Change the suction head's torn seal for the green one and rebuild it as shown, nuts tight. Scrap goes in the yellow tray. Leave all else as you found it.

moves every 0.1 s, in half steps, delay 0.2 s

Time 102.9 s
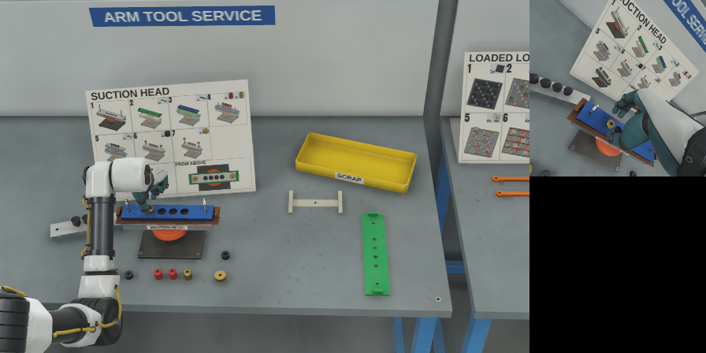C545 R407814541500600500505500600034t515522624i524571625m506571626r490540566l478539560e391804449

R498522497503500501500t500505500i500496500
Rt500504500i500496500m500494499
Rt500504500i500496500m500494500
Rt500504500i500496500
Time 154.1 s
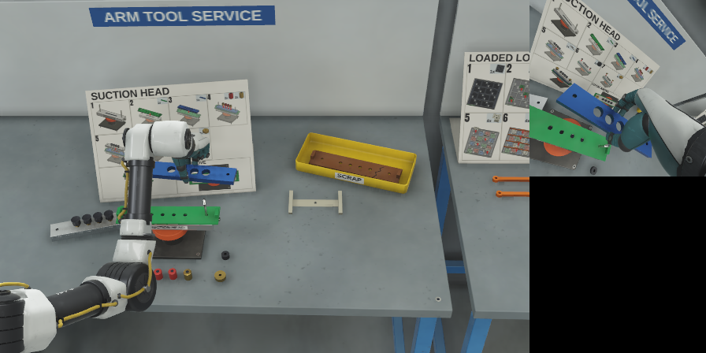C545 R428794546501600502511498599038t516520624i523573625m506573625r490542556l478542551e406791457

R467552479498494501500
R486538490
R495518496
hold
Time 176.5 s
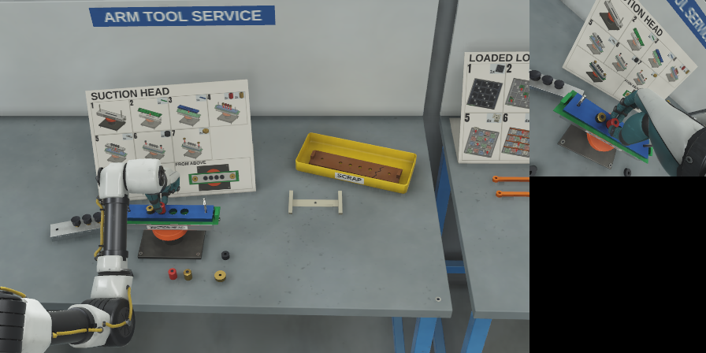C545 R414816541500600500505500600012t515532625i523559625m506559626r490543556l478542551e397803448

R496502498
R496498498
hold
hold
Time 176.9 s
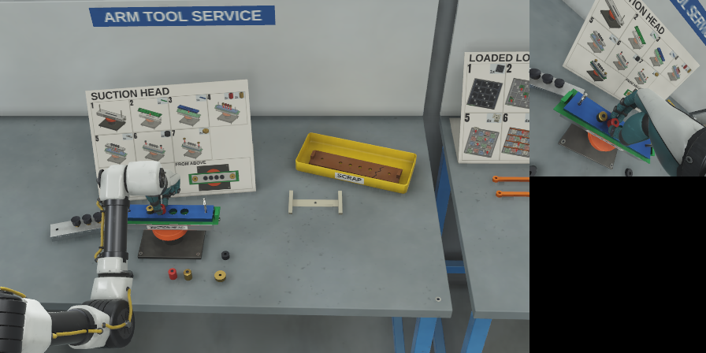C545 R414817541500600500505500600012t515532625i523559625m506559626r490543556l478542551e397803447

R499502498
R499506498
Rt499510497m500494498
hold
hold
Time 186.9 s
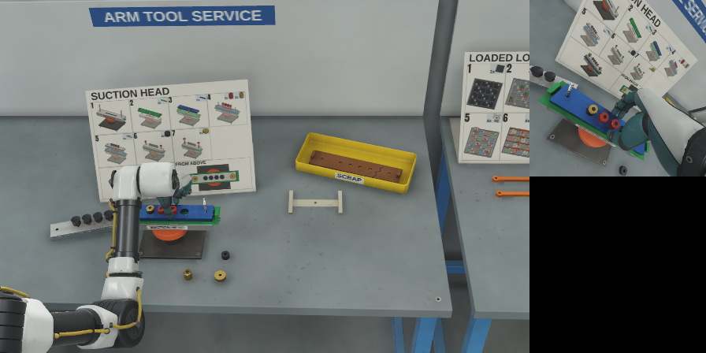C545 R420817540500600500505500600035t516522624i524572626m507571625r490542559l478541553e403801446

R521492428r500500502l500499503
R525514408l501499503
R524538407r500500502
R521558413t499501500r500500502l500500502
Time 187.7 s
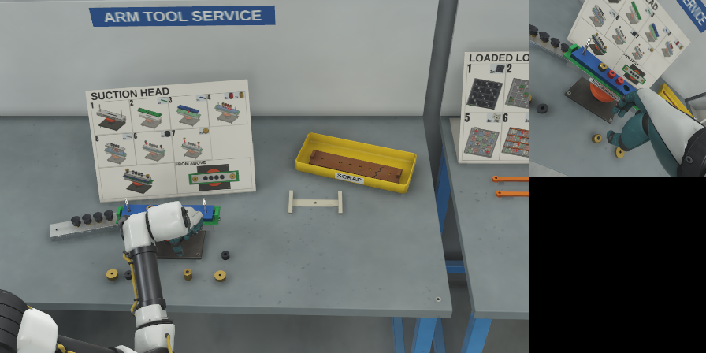C545 R428827513500600500504500600034t515523624i524571626m507571625r490541565l478539560e426801410

R499528496
hold
hold
hold
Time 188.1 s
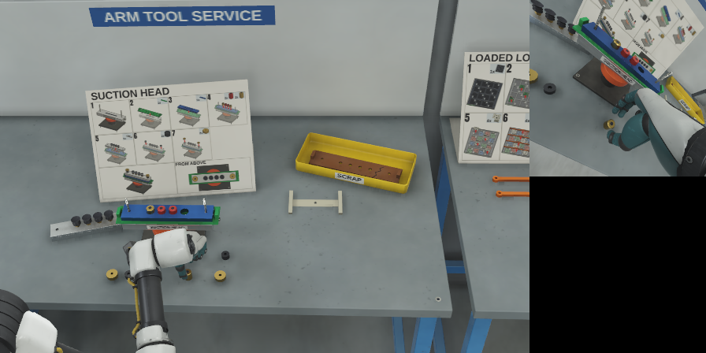C545 R429837510500600500504500600034t515523624i524571626m507571625r490540566l478539560e425802406

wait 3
R499498503
hold
R497498502
hold
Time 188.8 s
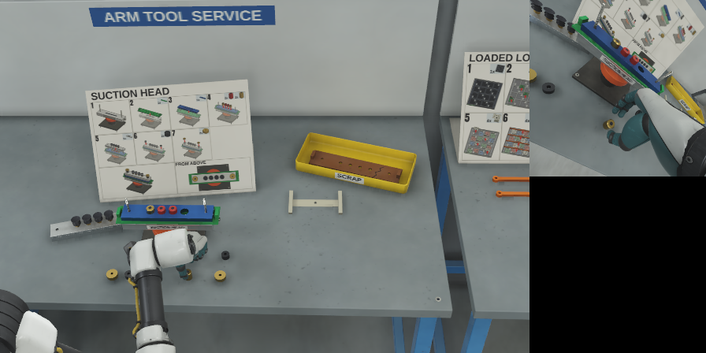C545 R429837510500600500504500600034t515523624i524571626m507571625r490540566l478539560e425802407

hold
R497512499t500504500i500494500m500496500
R497526499
R497522499i500494500m500495500
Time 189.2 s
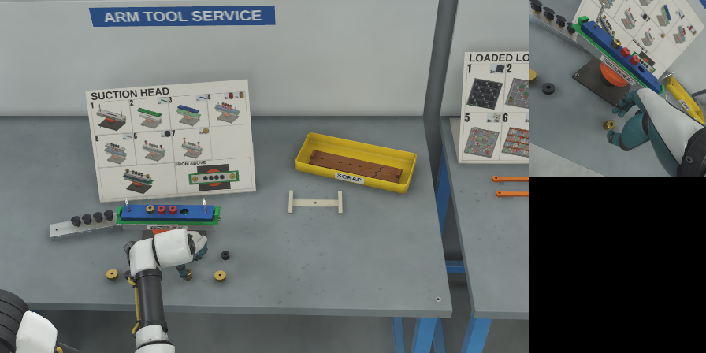C545 R429839510500600500504500600032t515523624i524570626m507571625r490540566l478539560e424803407

Rt500503500i500494499m500495500
R497498499t500503500i500494500
Rt500503500i500495500m500495500
Rt500504500i500496500m500495500
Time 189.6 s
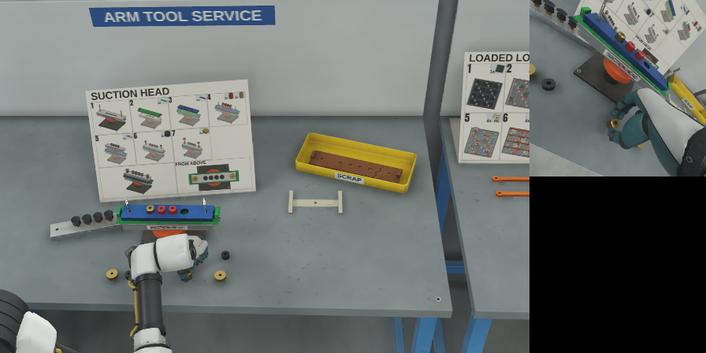C545 R429842510500600500504500600021t515528624i524562625m507564625r490540566l478539560e422804407

Rt500504500i500495500m500495500
Rt500504500i500495500m500495500
Rt500501500i500499500m500499500
Rt501506498i499498498m499498498r500500499l501500499
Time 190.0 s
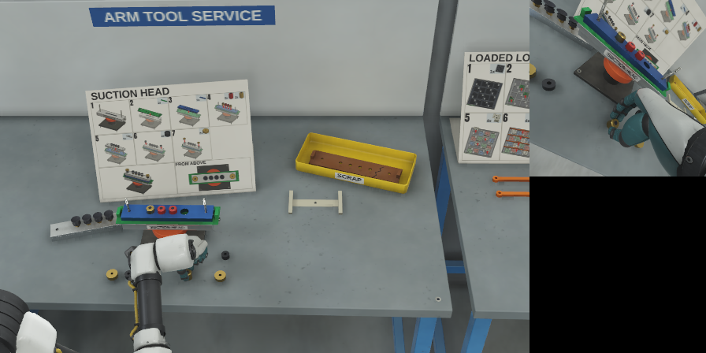C545 R429842510500600500504500600014t515530625i524558626m507560626r490540566l478539560e422804407

Rt501512496i498496497m499496497r500500497l501500497
Rt501513496i498495498m499495497
R497496499i499494498m500494498r500500497
R497486499r500500497l501501497
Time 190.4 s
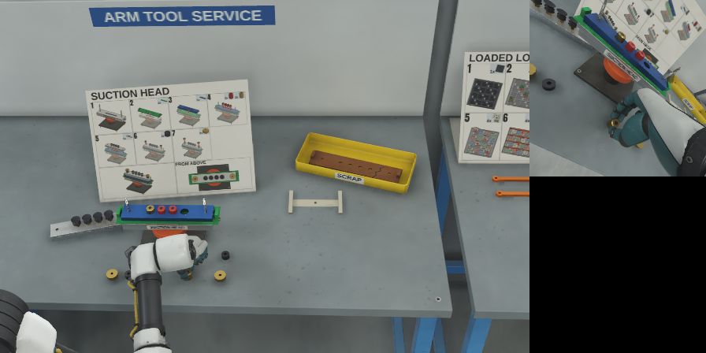C545 R429842510500600500504500600012t515532624i523558625m506560625r490540564l479539557e422804407

R498470501r500500497
R498450504r500500497
R498430511r500500497l500500498
R498416526
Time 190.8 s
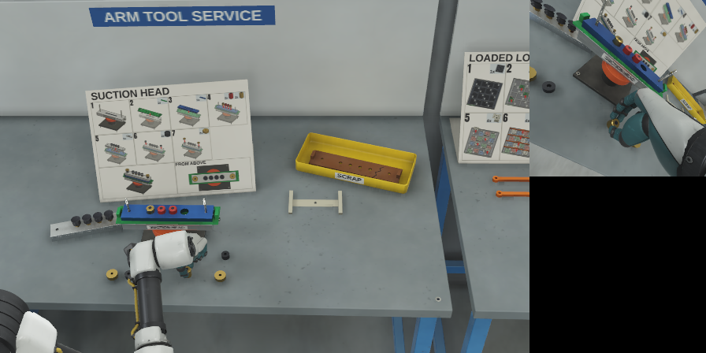C545 R429836510500600500504500600012t515532624i524558625m506560625r490540561l479540555e425802407

R496410544r500501497l500500498
R496420565
R494434581500500500500
R494448591r499501499l500501499
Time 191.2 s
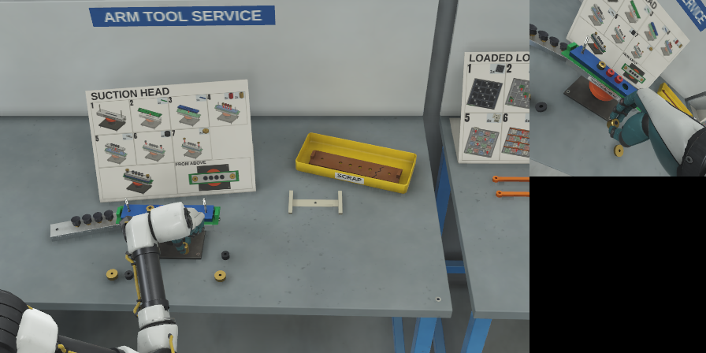C545 R429819519500600500504500600012t515532624i524558625m506560625r491541558l479540552e424800420

R493462589
R492482570
R493496548r500501499l500501499
R497506521
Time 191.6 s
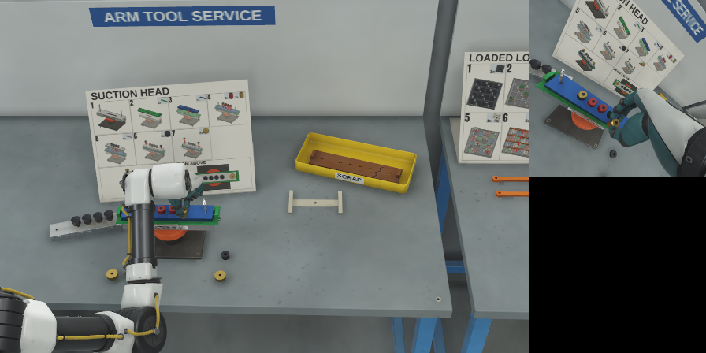C545 R428812537500600499504501600012t515532624i524557625m506560625r490541557l479541552e412799443

R499506503
hold
hold
R497498499
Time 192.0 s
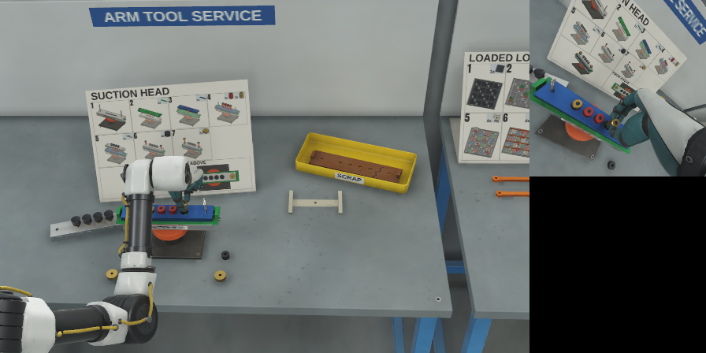C545 R428813540500600500505500600012t515532624i524557625m506560625r490542556l478541551e409798446

hold
hold
hold
hold
hold
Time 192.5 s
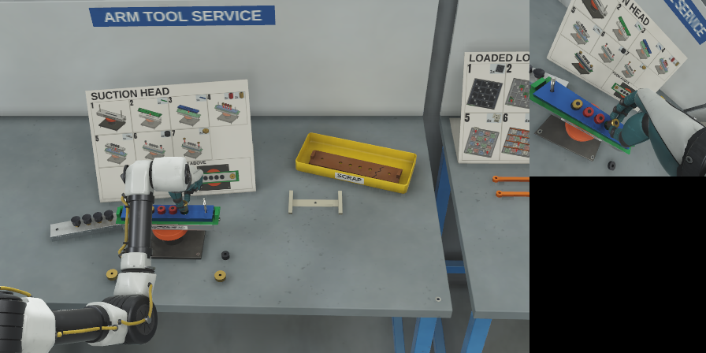C545 R428814540500600500505500600012t515532624i524557625m506560625r490542556l478541551e409798446

R498496497
R497496495
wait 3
R497500499
R497506499
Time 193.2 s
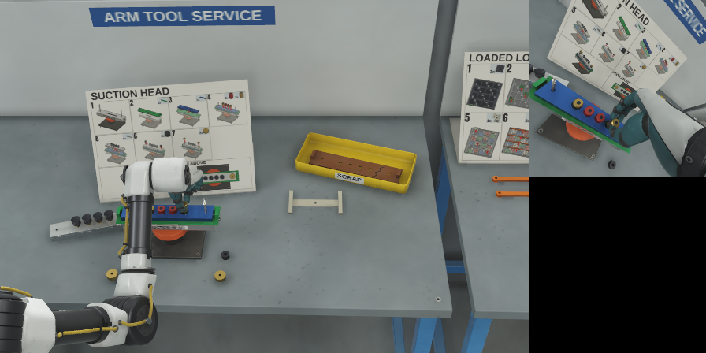C545 R428814540500600500505500600012t515532624i524557625m506560625r490542556l478541551e409799446

R497508499
R497504499
R497504499
R499504498
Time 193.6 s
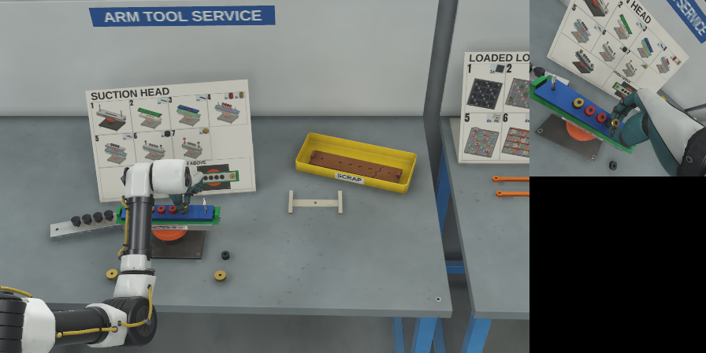C545 R427816540500600500505500600012t515532624i524557625m506560625r490542556l478541551e409799445

hold
hold
hold
R496502498
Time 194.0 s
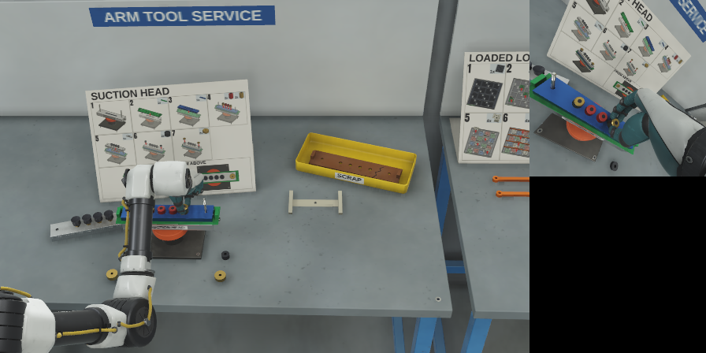C545 R428817540500600500505500600012t515532624i524557625m506560625r490542556l478541551e409799445

R496506498
hold
R499498498
hold
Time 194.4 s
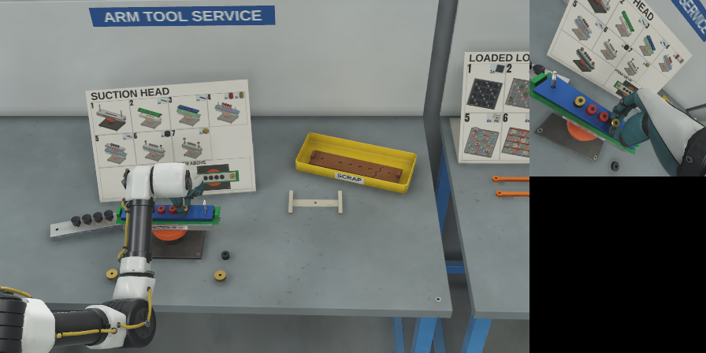C545 R427818540500600500505500600012t515532624i524557625m506560625r490542556l478541551e408800445

hold
R498498497t500508498i499496499m500495498r500501500
Rt500503499i500499499m500498499
Rt500499500i500501500m500501500r500499500
Rt500497500i500503500m500503500r500499500
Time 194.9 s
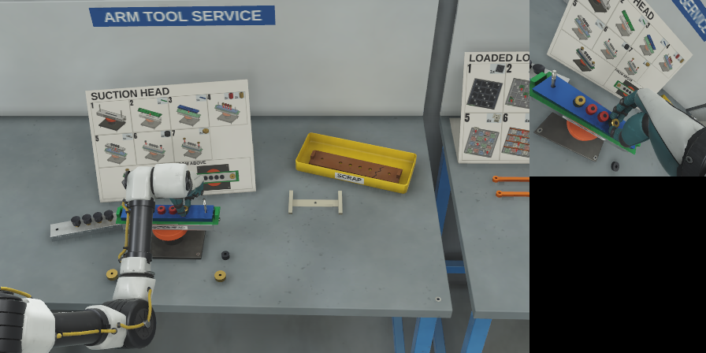C545 R427818540500600500505500600012t515532624i524558625m506560625r490543556l478541551e408800444

Rt500495500i500505500m500505500
R497494499t500482500i501521500m500519500r500499504l500500503
R497484499t500475500i500528500m500526500l500499503
R493474497t500480500r500499507l501498506
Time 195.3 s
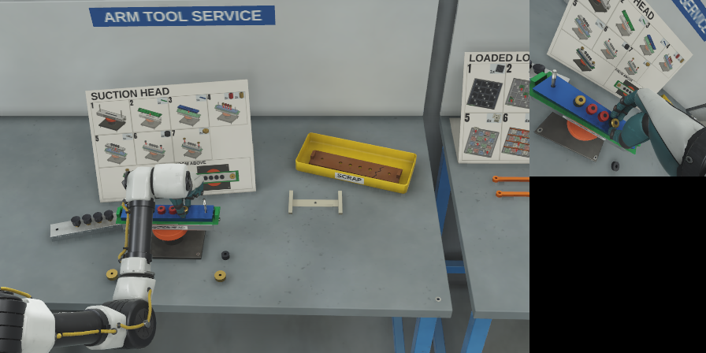C545 R427818540500600500505500600026t515525624i524565625m506567625r490541557l478541551e408800445

R473472496t500490500i499512500m500511500l500499503
R446476495500498500500r500500504
R414484497500492500500l500500502
R392490500500488500500r500500502
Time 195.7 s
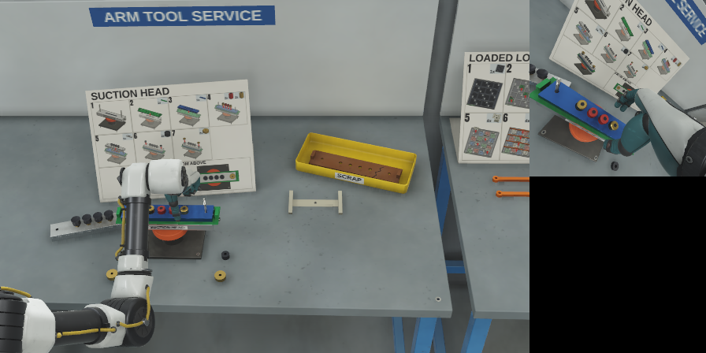C545 R422814540500600500504500600068t515506624i524588625m506588625r490540563l478540556e405800446

R384496506500488500500r500500502
R384500513500486500500l500500502
R385506519500484500500
R389512524500484500500
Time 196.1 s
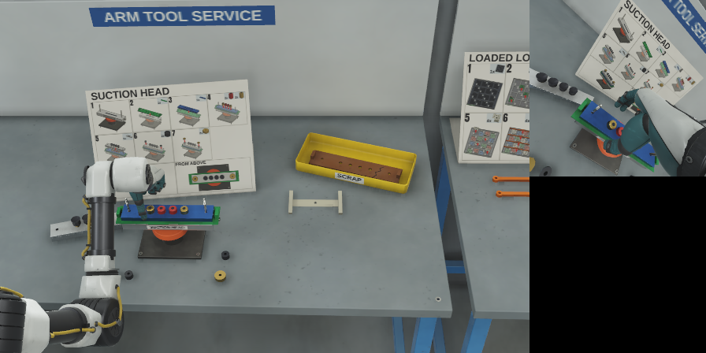C545 R399813541500600500495500600068t515506624i524588625m506588625r490540566l478540558e386804450

R389522529500486500500l501499501
R394532532500486500500
R409550532500488500500
R426564530502490499500
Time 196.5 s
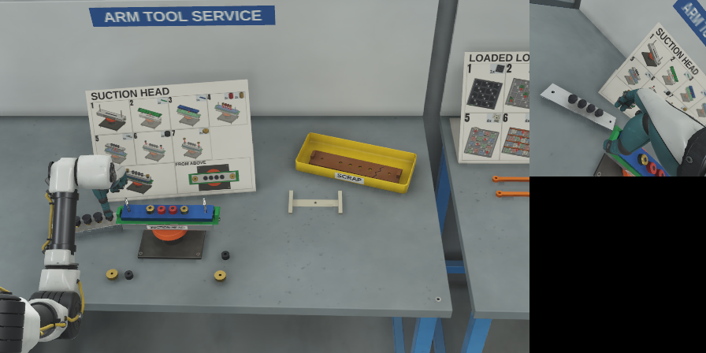C545 R376819547500600500484500599068t515506624i524588625m506588625r490540566l479539560e366803454

R453564520503492501500
R478552510
R494530502
R497508499500500500500
